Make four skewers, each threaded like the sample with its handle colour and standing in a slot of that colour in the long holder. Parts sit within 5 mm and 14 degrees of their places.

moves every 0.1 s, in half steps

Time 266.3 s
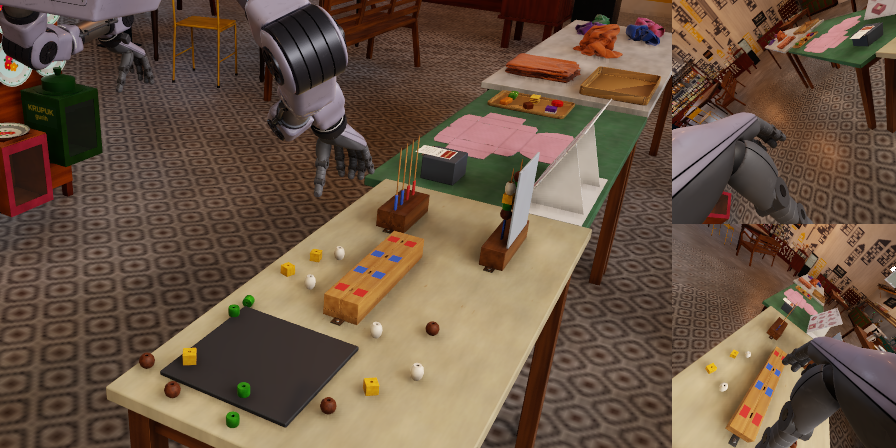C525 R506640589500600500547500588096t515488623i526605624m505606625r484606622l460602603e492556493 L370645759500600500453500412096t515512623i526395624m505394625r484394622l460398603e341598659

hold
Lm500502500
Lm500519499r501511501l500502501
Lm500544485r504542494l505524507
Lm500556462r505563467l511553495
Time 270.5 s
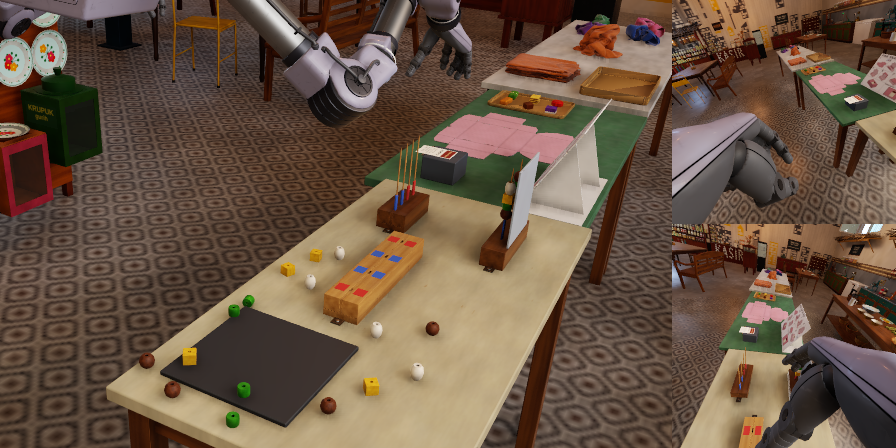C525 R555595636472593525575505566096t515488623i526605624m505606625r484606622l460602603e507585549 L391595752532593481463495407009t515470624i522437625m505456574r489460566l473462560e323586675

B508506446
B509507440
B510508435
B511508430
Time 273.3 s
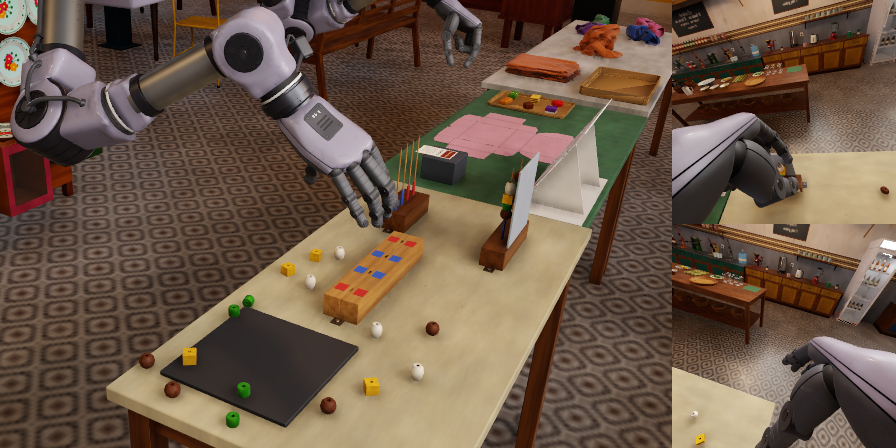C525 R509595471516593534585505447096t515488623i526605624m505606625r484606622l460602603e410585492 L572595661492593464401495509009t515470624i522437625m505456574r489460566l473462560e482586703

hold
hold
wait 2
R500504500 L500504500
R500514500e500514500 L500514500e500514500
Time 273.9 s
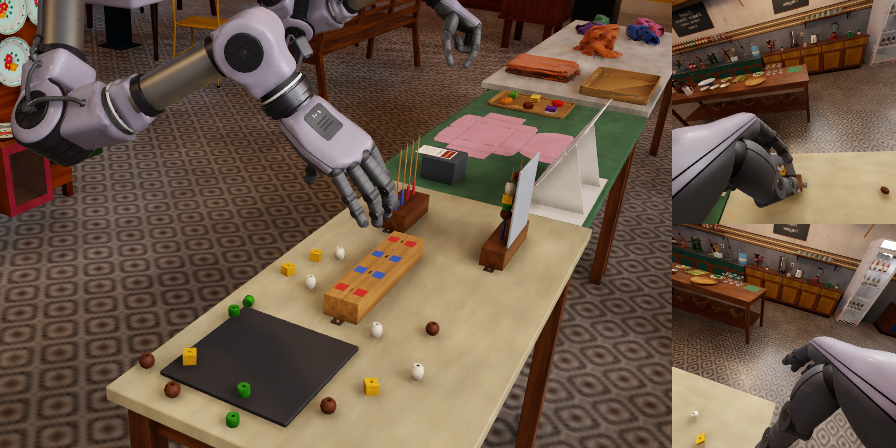C525 R509595471516593534585505447096t515488623i526605624m505606625r484606622l460602603e411586492 L572595661492593464401495509009t515470624i522437625m505456574r489460566l473462560e481586703

R500528500e500528500 L500526500e500528500
R500540500e500540500 L500538500e500540500
R500548500e499546502 L500548500e498546499
R500554500e498548504 L500556500e496550498
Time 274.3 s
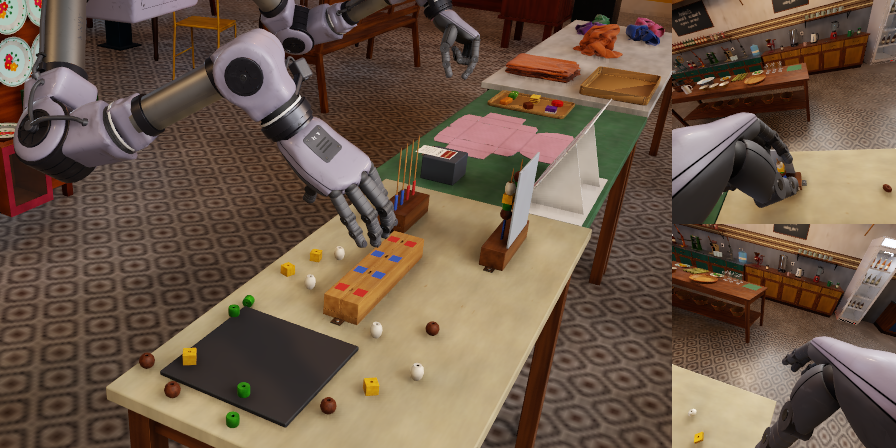C525 R509601471516593534585505447096t515488623i526605624m505606625r484606622l460602603e410593492 L572601661492593463401495509009t515470624i522437625m505456574r489460566l473462560e481593703

R500550500e499546502 L500552500e496546498
R500544500e500542500 L500544500e500542500
R500540500e500542500 L500540500e500542500
R500542500e500544500 L500542500e500544500
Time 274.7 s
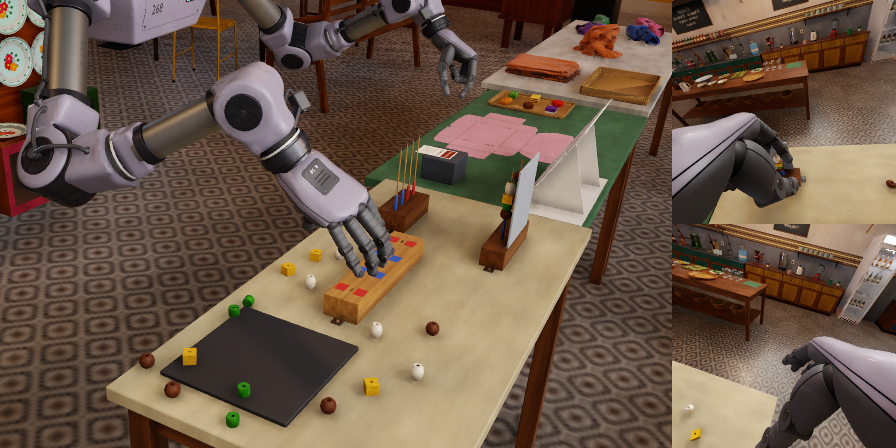C525 R509613471515593534585505447096t515488623i526605624m505606625r484606622l460602603e410603493 L572613661492593464401495509009t515470624i522437625m505456574r489460566l473462560e481603703

R500542500e500544500 L500542500e500544500
R500544500e500544500 L500542500e500544500
R500544500e500544500 L500544500e500544500
R500542500e500542500 L500542500e500542500
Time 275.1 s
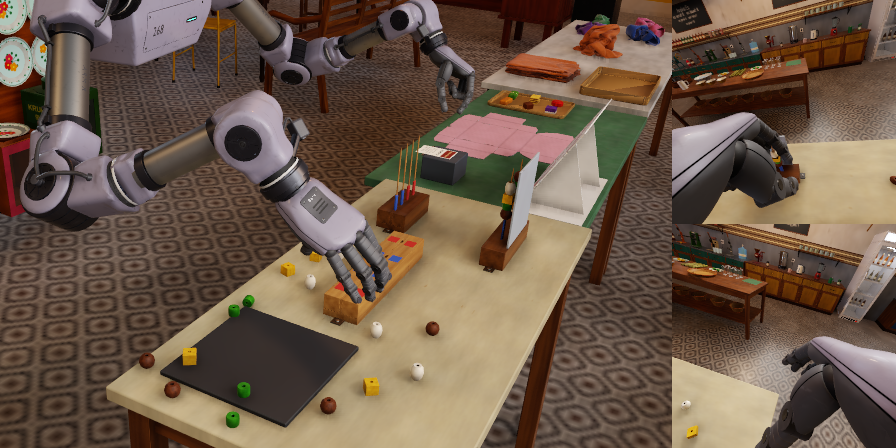C525 R509622471515593534585505447096t515488623i526605624m505606625r484606622l460602603e410612493 L572622661492593464401495509009t515470624i522437625m505456574r489460566l473462560e481612703

R500540500e500542500 L500542500e500542500
R500540500e500542500 L500542500e500542500
R500536500e501540498 L500536500e502540501
R500524500e502532495 L500524500e505532502
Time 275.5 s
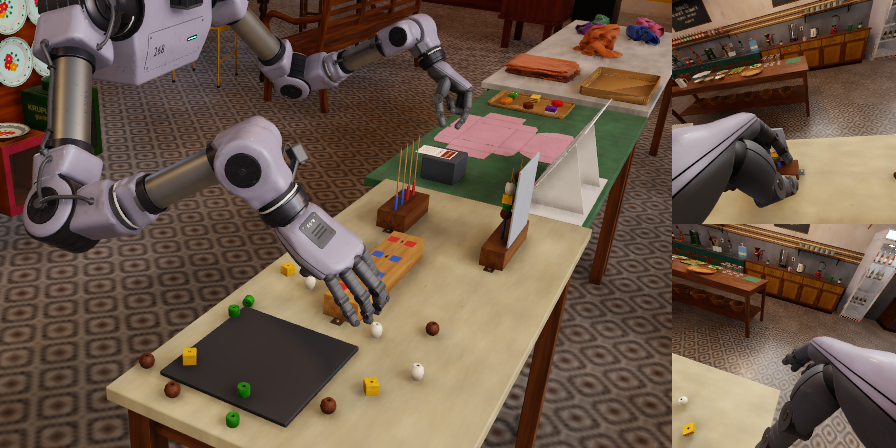C525 R509630471515593534585505447096t515488623i526605624m505606625r484606622l460602603e410620493 L572630661492593463401495509009t515470624i522437625m505456574r489460566l473462560e481621703

R500510500
hold
hold
hold
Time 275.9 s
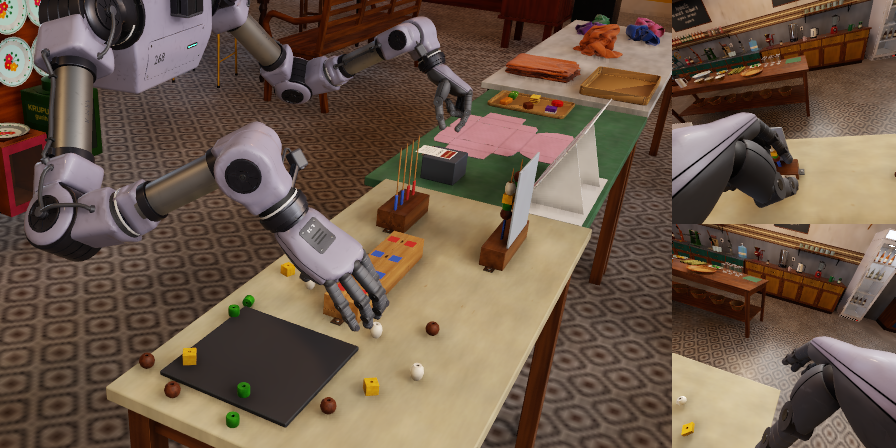C525 R509631471516593534585505447096t515488623i526605624m505606625r484606622l460602603e411622492 L572632661492593463401495509009t515470624i522437625m505456574r489460566l473462560e481623703

hold
L503514519
L506528540
L509544563502498501500
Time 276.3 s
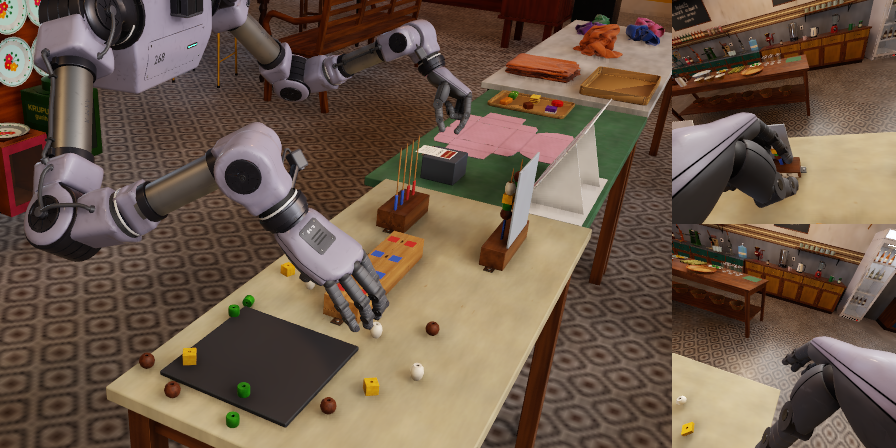C525 R509632471516593534585505447096t515488623i526605624m505606625r484606622l460602603e410622492 L573634663492593464401495509009t515470624i522437625m505456574r489460566l473462560e480621707

L511554573503496499500
L512558580503496499500
L513560585503498499500
L512556582503498499500
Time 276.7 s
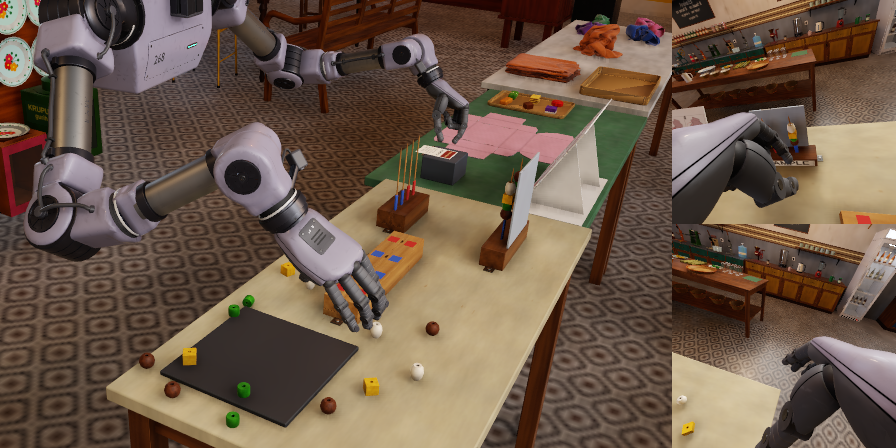C525 R509632471515593534585505447096t515488623i526605624m505606625r484606622l460602603e410622492 L575645679492593465400494507009t515470624i522437625m505456574r489460566l473462560e476616715

L512558582503496499500
L511560584504496500500
L512558582
L512558580503498499500
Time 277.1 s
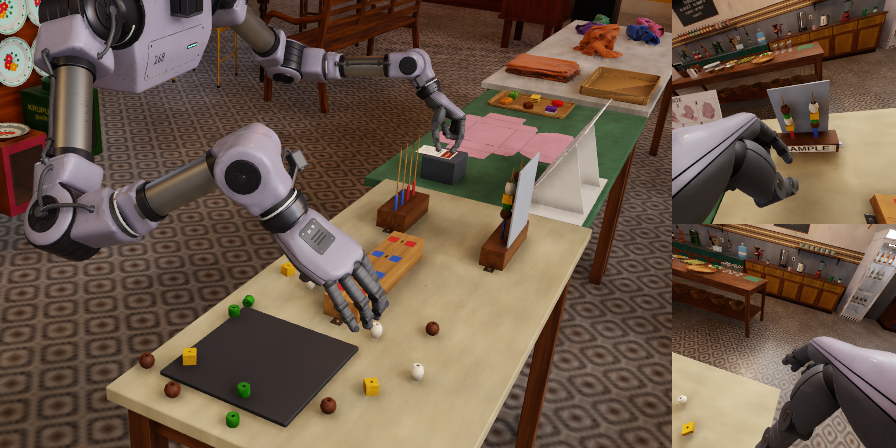C525 R509632471515593534585505447096t515488623i526605624m505606625r484606622l460602603e410622492 L578659699493594467400494505009t515470624i522437625m505456574r489460566l473462560e475614717

L512558582503496499500
L511560584504496500500
L510558581
L504560579504496500500
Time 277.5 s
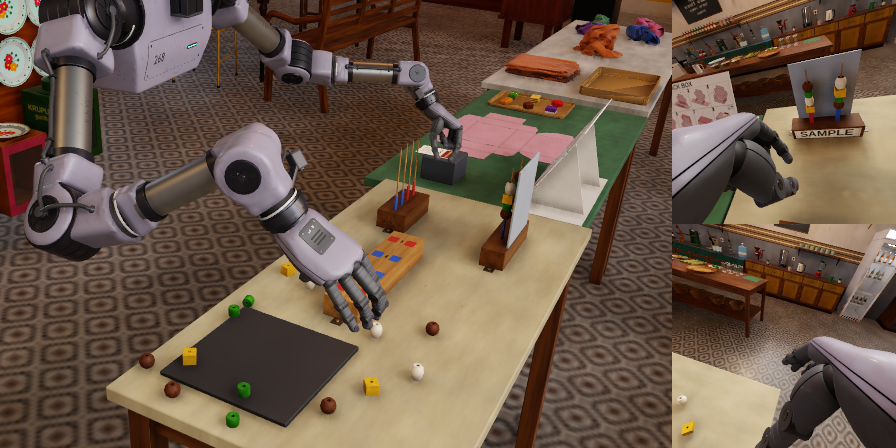C525 R509632471515593534585505447096t515488623i526605624m505606625r484606622l460602603e410622492 L580671716493595468400494504009t515470624i522437625m505456574r489460566l473462560e481613714

L496562577504496500500
L475566566506496501500
L459566552509494500500
L450560534509494500500
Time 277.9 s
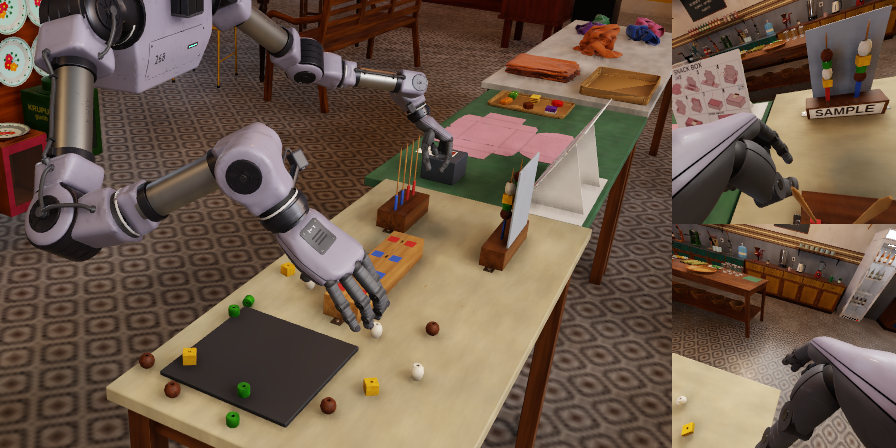C525 R509632471516593534585505447096t515488623i526605624m505606625r484606622l460602603e410622492 L576685730494596471400494500009t515470624i522437625m505456574r489460566l473462560e486612711

L452546518506496501500
L467528505504496500500
L478518499
L488510497
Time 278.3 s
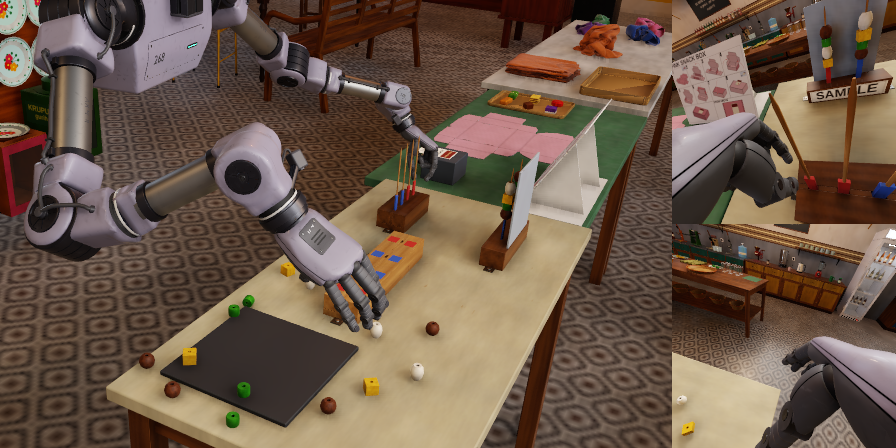C525 R509632471515593534585505447096t515488623i526605624m505606625r484606622l460602603e410622492 L568692732495597474400494497009t515470624i522437625m505456574r489460566l473462560e477616715

hold
L500500500
hold
L498500499
L492508488
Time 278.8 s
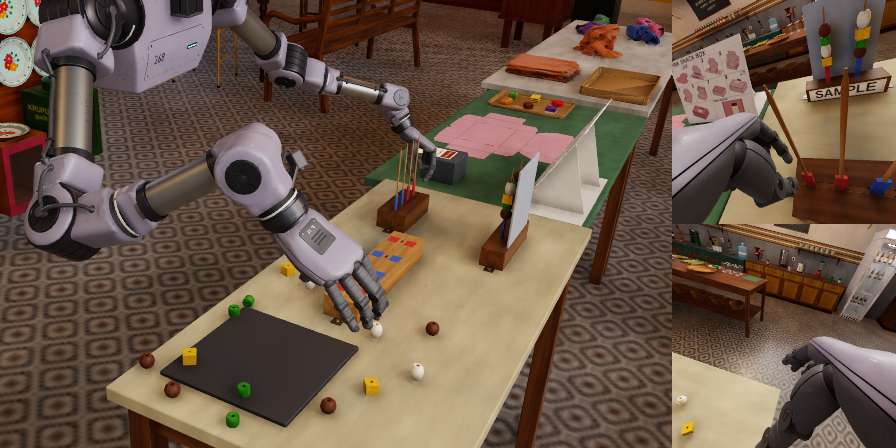C525 R509632471515593534585505447096t515488623i526605624m505606625r484606622l460602603e410622492 L568692732495597474400494497009t515470624i522437625m505456574r489460566l473462560e476616715

L486514476t500498500i500501500
L484516473t500495500i500505500
L487512481t500495500
L493506490t500495500i500505500
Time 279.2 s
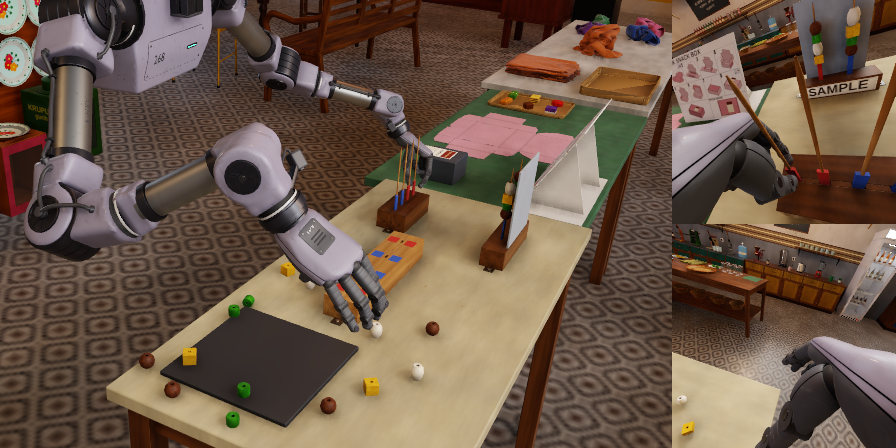C525 R509632471515593534585505447096t515488623i526605624m505606625r484606622l460602603e410622492 L565695728495597475400494497003t515466624i522440626m505456574r489460566l473462560e471618716

Lt500495500i500505500
Lt500496500i500505500
Lt500495500i500505500
Lt500495500i500506500
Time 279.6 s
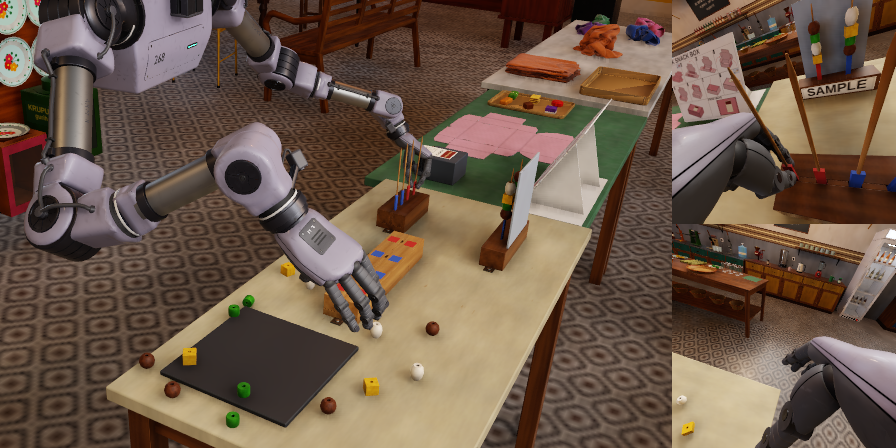C525 R509632471515593534585505447096t515488623i526605624m505606625r484606622l460602603e410622492 L565695727495597474400494497000t515462625i521445626m505456574r489460566l473462560e471619716

Lt500498499i500502499
L500498500t501495498i500506497m500500498r500500498l500500499
L500486500t501493497i499507496m500500497r500500497l500500497
L500468500t501492497i499508497m500500497
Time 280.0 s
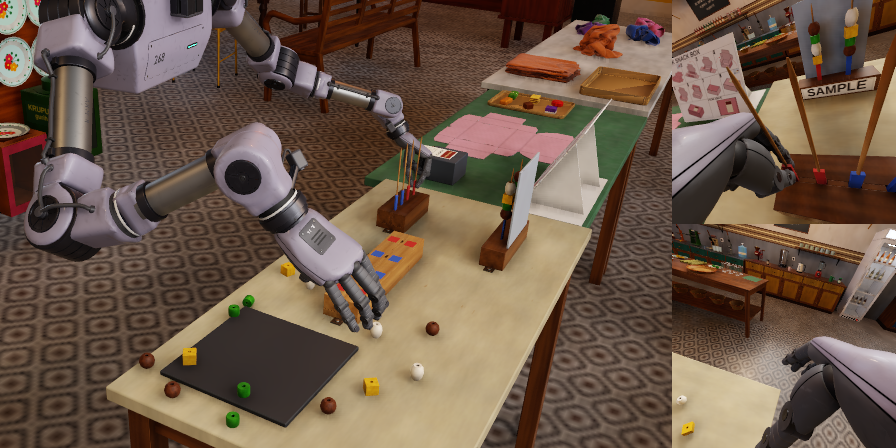C525 R509632471515593534585505447096t515488623i526605624m505606625r484606622l460602603e410622492 L565694727495597474400494497000t515461624i521447625m505456573r489460564l473462559e470618717

L502448501m500500497r500500497
L505436498m500500497r500500497l500500498
L524440485m500500497l500500498
L543452469t502493498m500500497r500500497l500500498
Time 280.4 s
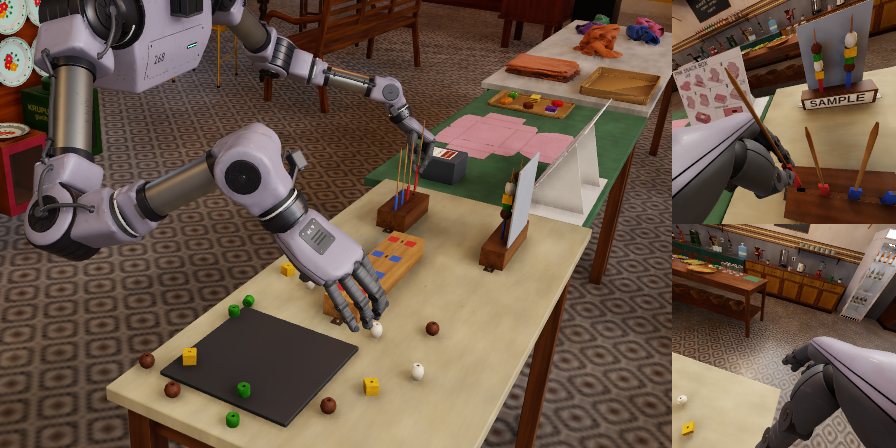C525 R509632471515593534585505447096t515488623i526605624m505606625r484606622l460602603e410622492 L567682726495597475400494497000t514460624i521447625m505456569r489460561l473462556e468613723

L553470440m500500497l500500498
L549484421
L523496405m500499498r500499499l500499498
L495500399
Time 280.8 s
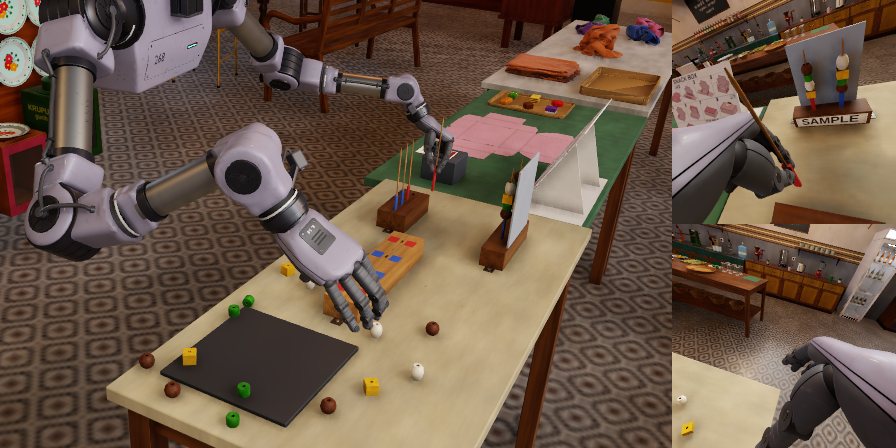C525 R509632471515593534585505447096t515488623i526605624m505606625r484606622l460602603e410623492 L576678711495596474400494497000t515460624i521447625m505456566r489460559l473462554e473619714

L471506397
L463508398m500500499r500499499l500499499
L459508401
L456508402
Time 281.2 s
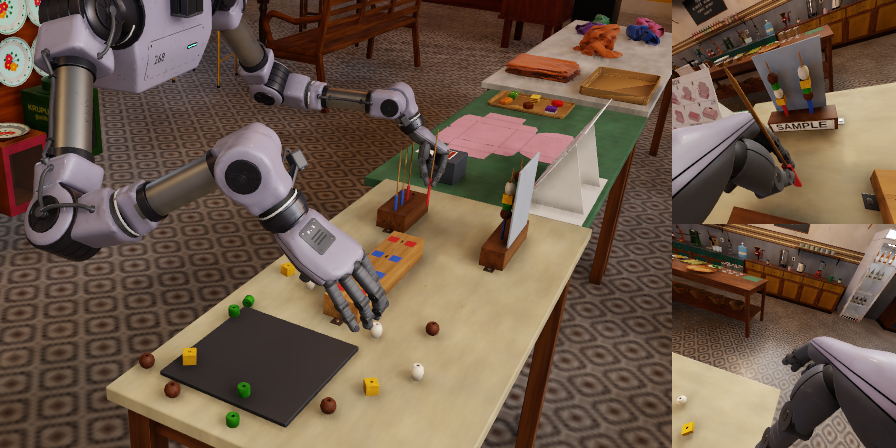C525 R509632471515593534585505447096t515488623i526605624m505606625r484606622l460602603e411622492 L569679690495597475400494497000t515460624i521447625m505455565r488458558l472461552e465628709

L456508403
L455510401
L455512401
L455512405
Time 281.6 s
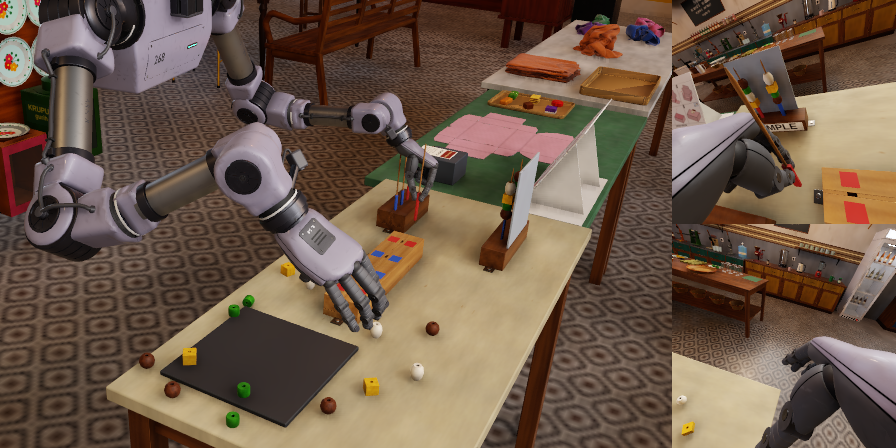C525 R509632471515593534585505447096t515488623i526605624m505606625r484606622l460602603e411623492 L559681669496597474400495497000t515460624i521447625m505456564r488458557l472461552e456638697

L462512419
L470512436
L480510456
L487506475
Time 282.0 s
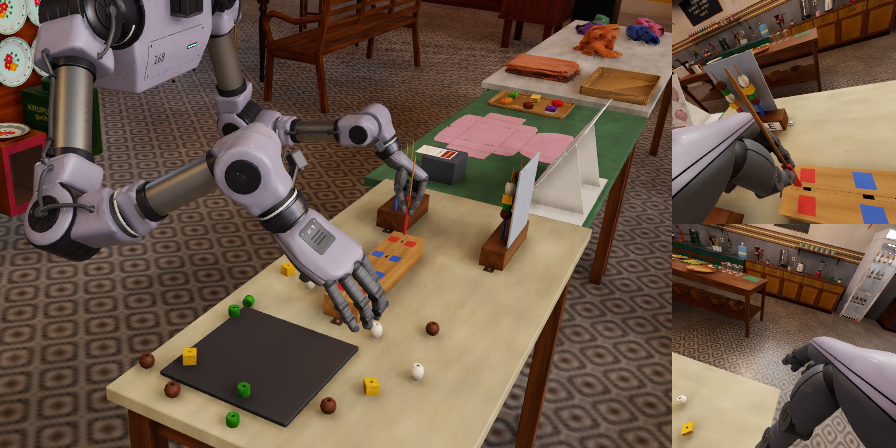C525 R509632471515593534585505447096t515488623i526605624m505606625r484606622l460602603e410623492 L553683656495597474400494497000t515460624i521447625m505456564r488458557l472461552e450644684

L494504489499500502500
hold
hold
hold
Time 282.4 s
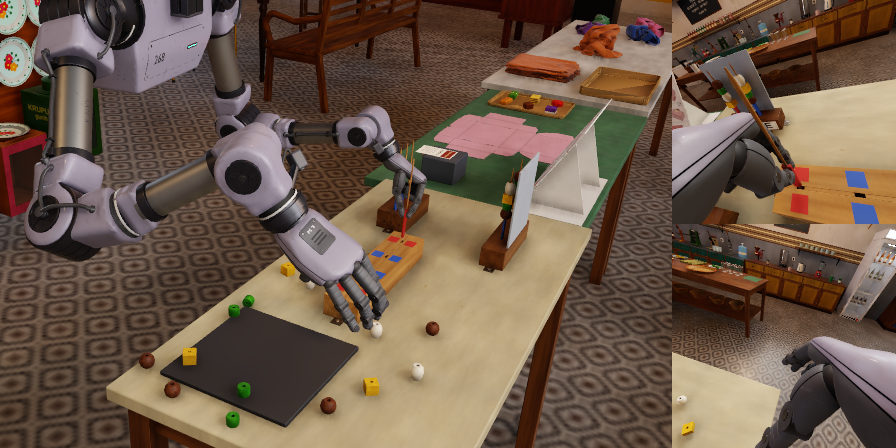C525 R509632471515593534585505447096t515488623i526605624m505606625r484606622l460602603e410622492 L552684654495596474400494497000t515460624i521447625m505456564r488458557l472461552e450645682

L498504499499500497500
L497510501497500497500
L496520500
L497522501
